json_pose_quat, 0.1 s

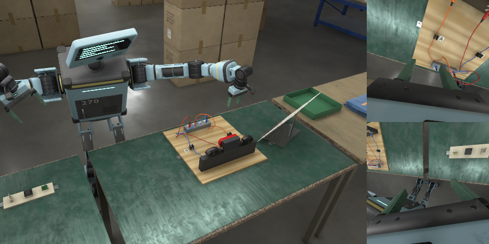R 418 -306 1165, 4 41 -91, 35 -86 -37, 110. L 417 704 1022, -16 -4 -99, 27 -96 0, 60. Base. Camera 1623 -102 1897, -75 31 -58, 36 93 4
{"right": {"position": [0.418, -0.306, 1.165], "rotation": [0.200, -0.963, -0.168, -0.058], "gripper": 0.110}, "left": {"position": [0.417, 0.704, 1.022], "rotation": [0.011, 0.987, 0.136, -0.081], "gripper": 0.060}, "base": [0.000, 0.000, 0.000]}

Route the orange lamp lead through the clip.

{"done": true}
